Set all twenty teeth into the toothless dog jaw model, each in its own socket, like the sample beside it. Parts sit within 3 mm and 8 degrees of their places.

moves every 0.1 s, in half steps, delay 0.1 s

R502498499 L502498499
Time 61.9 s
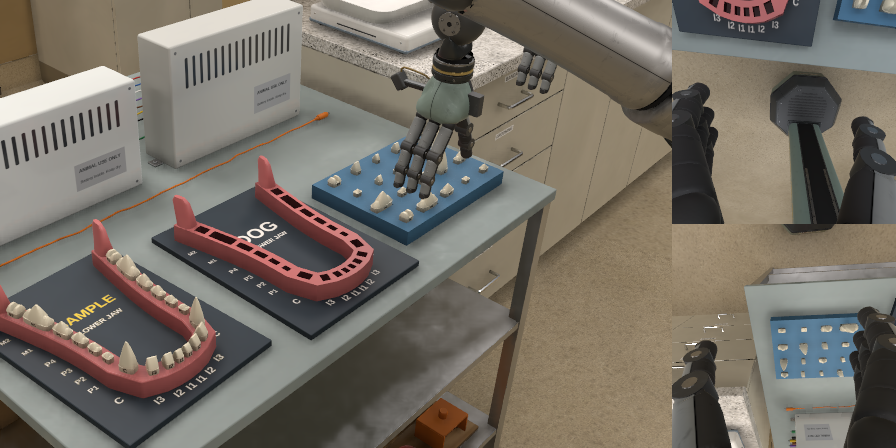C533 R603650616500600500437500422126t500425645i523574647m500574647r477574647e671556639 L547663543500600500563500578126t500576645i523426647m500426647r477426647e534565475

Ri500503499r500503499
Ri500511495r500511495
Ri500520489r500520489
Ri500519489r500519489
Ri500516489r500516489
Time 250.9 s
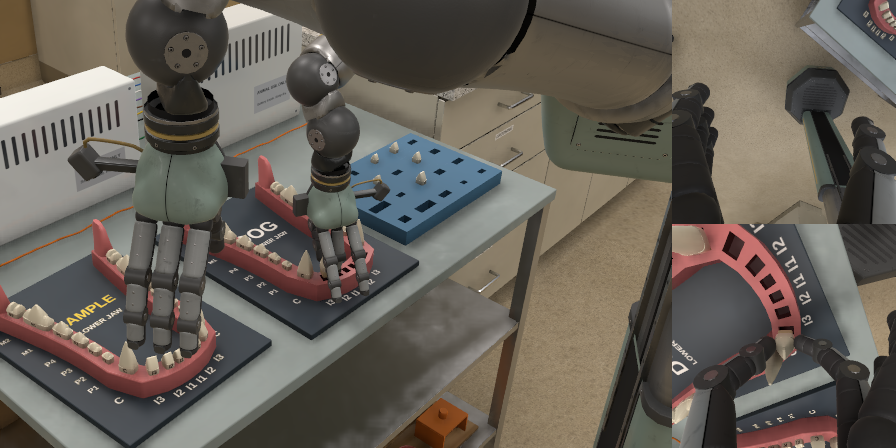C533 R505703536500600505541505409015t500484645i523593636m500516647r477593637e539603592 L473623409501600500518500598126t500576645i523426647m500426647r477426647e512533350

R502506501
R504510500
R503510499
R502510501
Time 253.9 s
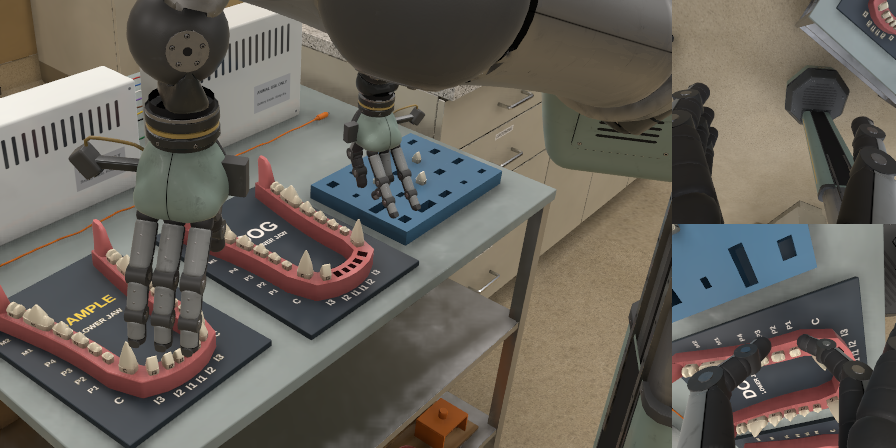C533 R524692581499600503557503418024t500479645i523600632m500520647r477600631e573580614 L473622409501600500518500598126t500576645i523426647m500426647r477426647e512533350

R547500603500488500500r500502498
R547498603499488502500
R545498602497488501500
R545498602498488499500
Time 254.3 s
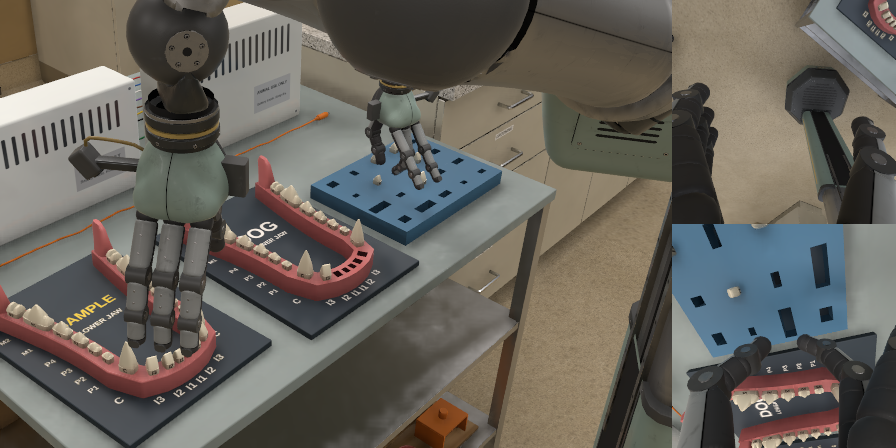C533 R533692604499600502564502423024t500479645i523600631m500520647r477603629e588572616 L473623409501600500518500598126t500576645i523426647m500426647r477426647e512533350

R546498600498486499500
R548498601500486500500
R544500600500488500500
R542510593498490499500
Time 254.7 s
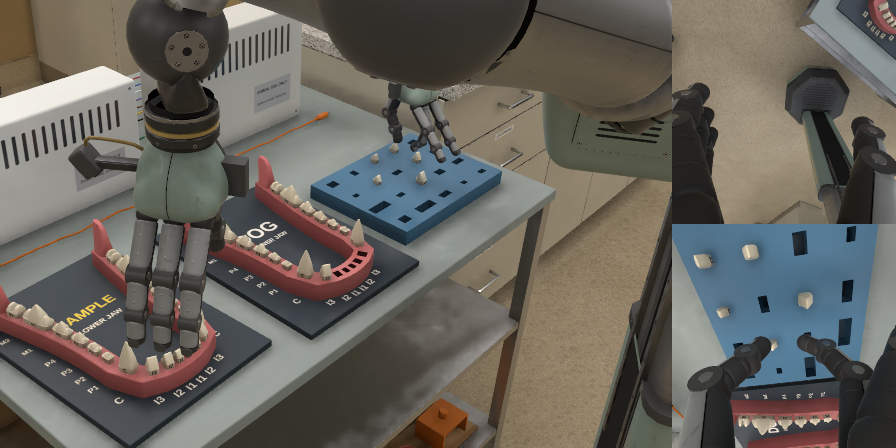C533 R543692626500600501571501430024t500479645i523600631m500520647r477603629e595568616 L473623409501600500518500598126t500576645i523426647m500426647r477426647e512533350

R539522585500490500500
R528534562500492500500
R518540537
R507534515502498501500
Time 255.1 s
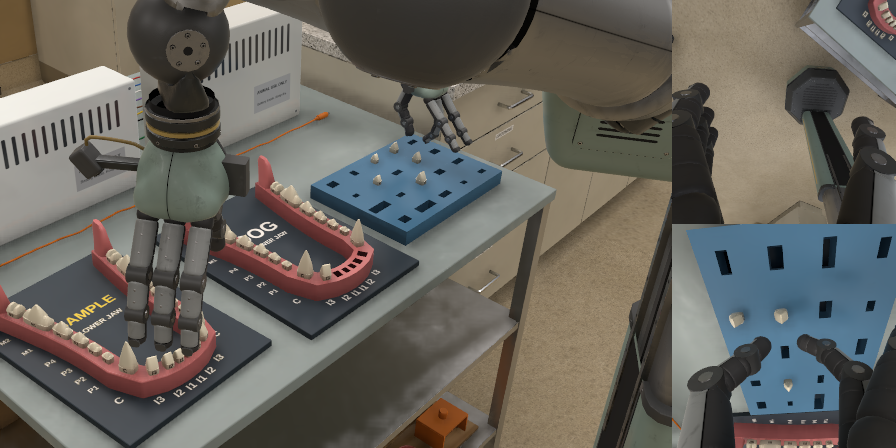C533 R549698643500600499576500435024t500479645i523600631m500520647r477603629e594570616 L473622409501600500518500598126t500576645i523426647m500426647r477426647e512533350

R504520501
R503508497
R501500496
hold
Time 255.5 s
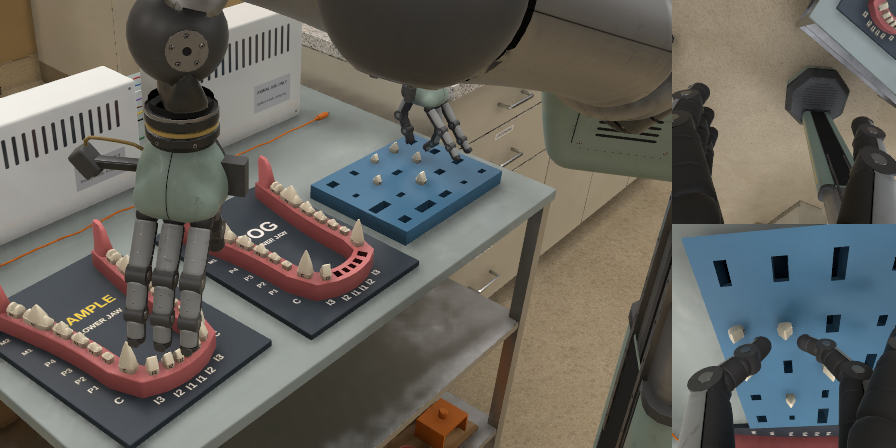C533 R550703644500600500576500435024t500479645i523600631m500520647r477603629e591573616 L473623409501600500518500598126t500576645i523426647m500426647r477426647e512533350

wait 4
R501498496
hold
hold
hold
R501510496
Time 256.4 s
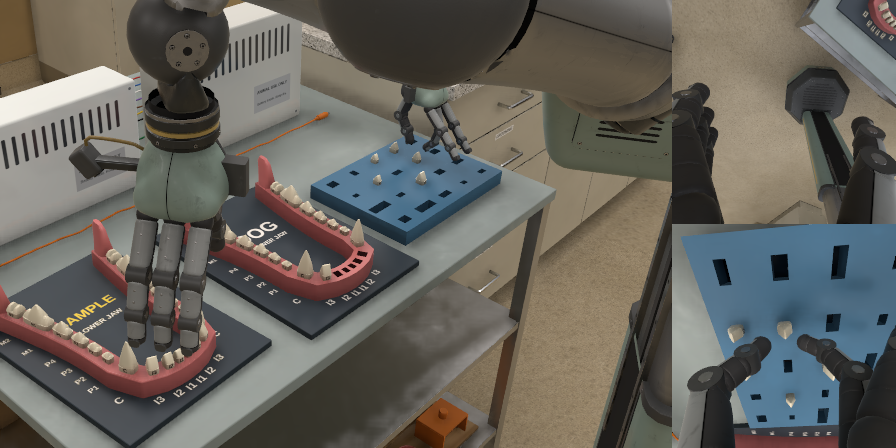C533 R550703644500600500576500435024t500479645i523600631m500520647r477603629e591573616 L473622409501600500518500598126t500576645i523426647m500426647r477426647e512533350

R501522496
R501528496
R503528499t500502500i500502498m500497500
R503522499t500506500m500494500
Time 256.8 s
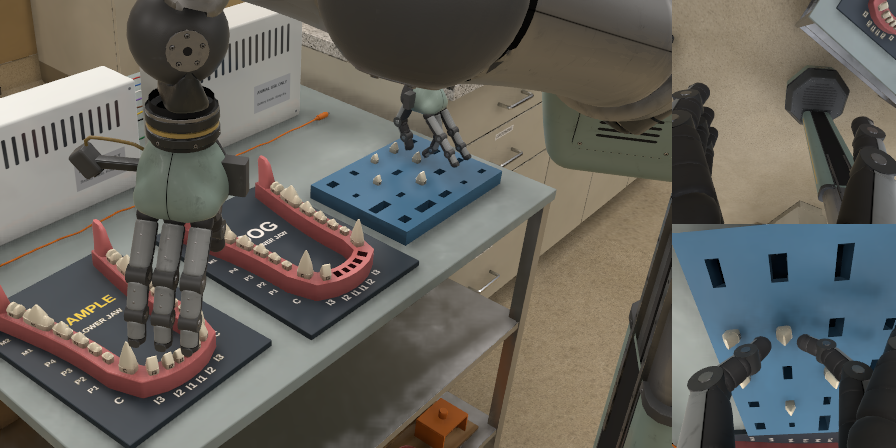C533 R550707644500600500576500435024t500479645i523600631m500520647r477603629e589576615 L473622409501600500518500598126t500576645i523426647m500426647r477426647e512533350

R503512499
R501504498t500506500i500503497m500494500
R503500499t500505500m500499500
Rt500502499i500503497m500496498r500499501
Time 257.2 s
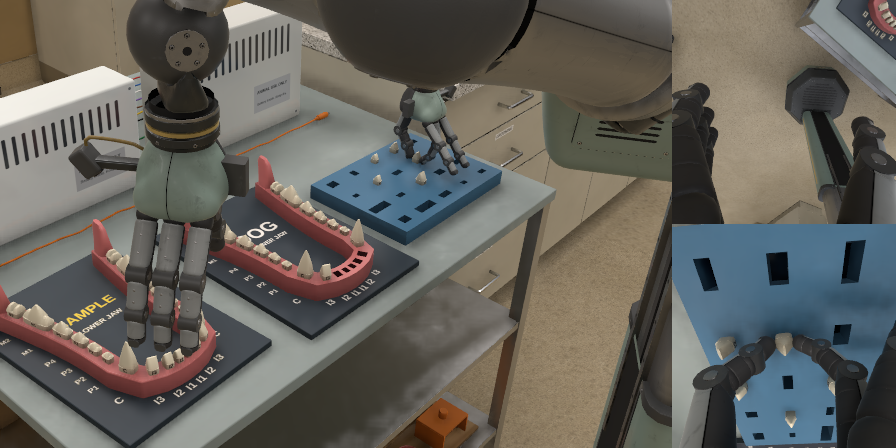C533 R550710644500600500576500435015t500483645i523599632m500516647r477603629e587578615 L473622409501600500518500598126t500576645i523426647m500426647r477426647e512533350

Rt500502499i500501499m500495498r500496503
Rr500495504
Ri500500499r500494504
Rr500496503
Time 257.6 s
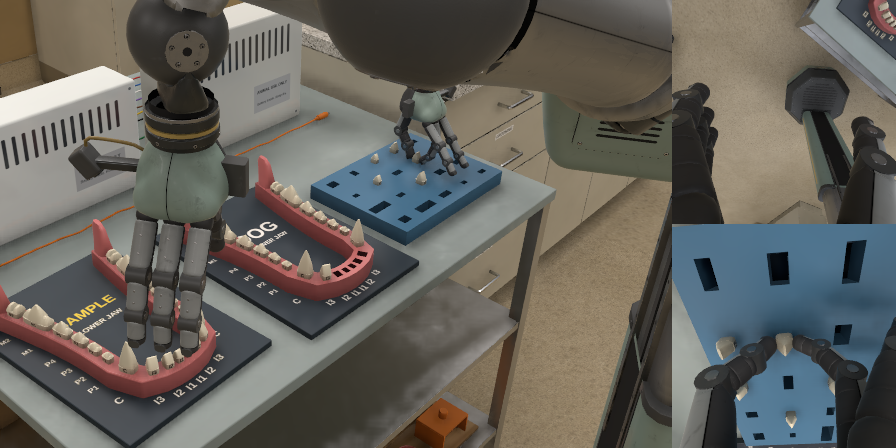C533 R550710644499600500576500435014t500484645i523598633m500515647r477599632e587578615 L473623409501600500518500598126t500576645i523426647m500426647r477426647e512533350

hold
Ri500502498r500499502
hold
hold
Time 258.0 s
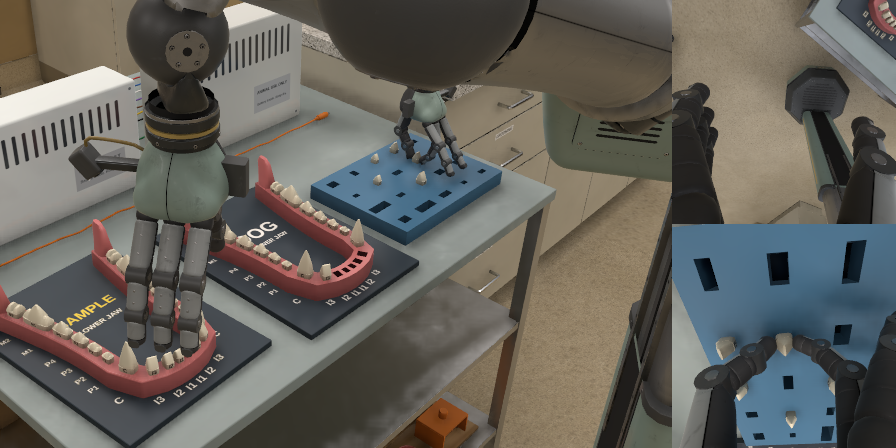C533 R550710644499600500576500435014t500484645i523594636m500515647r477596634e587578615 L473623409501600500518500598126t500576645i523426647m500426647r477426647e512533350

Rr500500499
Rr500502498
Rr500501499
R503496499t500502499r500499501
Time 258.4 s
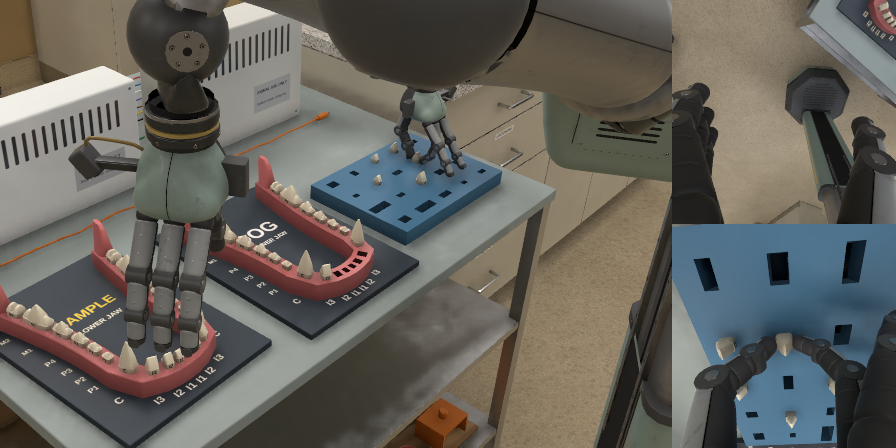C533 R550710644499600500576500435014t500484645i523593637m500515647r477595635e587578615 L473623409501600500518500598126t500576645i523426647m500426647r477426647e512533350

R503494499
R501488498
R501482498
R501478496
